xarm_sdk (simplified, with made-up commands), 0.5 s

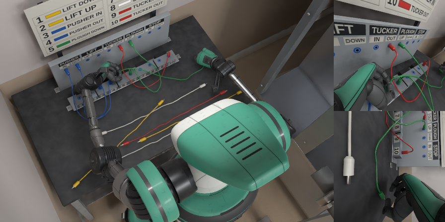R 504 -381 28, 41 -52 -75, 77 63 -1, 10, tips 18 29 106, 17 65 108, 6 43 74, -10 40 66, -21 39 60. L 593 15 73, -30 -68 -67, -94 33 9, 0, tips 20 -39 106, 20 -48 106, 7 -45 63, -10 -43 56, -22 -42 51. Base. Camera -141 326 1492, 31 -26 -91, -51 -86 7
right.set_servo_cartesian([504.2, -380.9, 27.9, -179.0, 41.3, 129.9])
right.set_gripper_position(86)
right.move_thumb(17.5, 29.4, 105.9)
right.move_index(17.5, 64.8, 107.8)
right.move_middle(6.1, 43.5, 74.0)
right.move_ring(-10.0, 40.1, 66.0)
right.move_little(-20.9, 38.6, 59.9)
left.set_servo_cartesian([592.6, 15.4, 73.1, 172.4, -47.8, -103.6])
left.set_gripper_position(0)
left.move_thumb(19.8, -39.0, 105.5)
left.move_index(19.8, -48.4, 106.2)
left.move_middle(6.6, -44.7, 62.8)
left.move_ring(-9.8, -42.8, 55.7)
left.move_little(-21.9, -41.8, 50.8)
base.move(0.0, 0.0, 0.0)

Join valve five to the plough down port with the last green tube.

right.set_servo_cartesian([506.3, -383.4, 16.5, -180.0, 42.1, 131.0])
right.set_gripper_position(89)
right.move_thumb(17.5, 28.6, 106.3)
right.move_index(17.3, 64.7, 107.6)
right.move_middle(6.0, 43.7, 73.6)
right.move_ring(-10.1, 40.1, 65.8)
right.move_little(-21.0, 39.2, 59.5)
left.set_servo_cartesian([592.2, 15.6, 68.3, 171.9, -47.7, -103.3])
left.set_gripper_position(1)
left.move_thumb(20.9, -61.4, 89.9)
left.move_index(24.8, -29.3, 90.1)
left.move_middle(6.6, -44.2, 63.2)
left.move_ring(-10.2, -42.6, 55.9)
left.move_little(-21.5, -41.7, 51.1)
base.move(0.2, 0.1, 0.0)
